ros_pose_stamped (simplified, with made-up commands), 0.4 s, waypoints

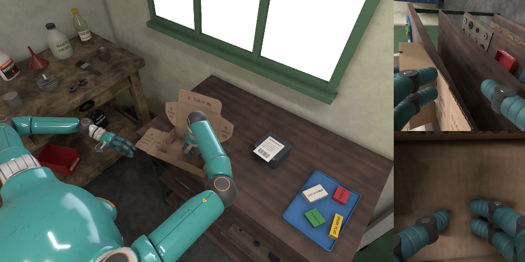R 577 -11 841, -2 9 -100, -24 97 9, 19, tips 0 -18 145, 12 18 147, -12 18 146. L 410 229 833, 27 -87 -42, -9 41 -91, 44, tips 0 31 145, 12 -30 147, -12 -30 147. Base. Camera 116 -459 1735, 48 45 -75, 65 -76 -4
right_pose: {position: {x: 0.5769, y: -0.0108, z: 0.8409}, orientation: {x: 0.119, y: -0.992, z: -0.045, w: 0.004}}
right_gripper: {position: 0.0193}
right_thumb: {thumb_x: 0.0000, thumb_y: -0.0184, thumb_z: 0.1449}
right_index: {index_x: 0.0115, index_y: 0.0181, index_z: 0.1467}
right_middle: {middle_x: -0.0115, middle_y: 0.0179, middle_z: 0.1464}
left_pose: {position: {x: 0.4096, y: 0.2286, z: 0.8329}, orientation: {x: -0.112, y: 0.836, z: -0.530, w: 0.091}}
left_gripper: {position: 0.0441}
left_thumb: {thumb_x: 0.0000, thumb_y: 0.0311, thumb_z: 0.1452}
left_index: {index_x: 0.0115, index_y: -0.0301, index_z: 0.1467}
left_middle: {middle_x: -0.0115, middle_y: -0.0301, middle_z: 0.1468}
base: {forward: 0.0000, left: 0.0000, turn_left: 0.000}

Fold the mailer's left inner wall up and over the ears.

right_pose: {position: {x: 0.5768, y: -0.0103, z: 0.8346}, orientation: {x: 0.120, y: -0.992, z: -0.046, w: 0.005}}
right_gripper: {position: 0.0192}
right_thumb: {thumb_x: 0.0000, thumb_y: -0.0188, thumb_z: 0.1450}
right_index: {index_x: 0.0115, index_y: 0.0174, index_z: 0.1460}
right_middle: {middle_x: -0.0115, middle_y: 0.0177, middle_z: 0.1462}
left_pose: {position: {x: 0.4073, y: 0.2305, z: 0.8268}, orientation: {x: -0.117, y: 0.831, z: -0.536, w: 0.094}}
left_gripper: {position: 0.0443}
left_thumb: {thumb_x: 0.0000, thumb_y: 0.0304, thumb_z: 0.1452}
left_index: {index_x: 0.0115, index_y: -0.0294, index_z: 0.1470}
left_middle: {middle_x: -0.0115, middle_y: -0.0310, middle_z: 0.1468}
base: {forward: 0.0000, left: -0.0001, turn_left: 0.000}
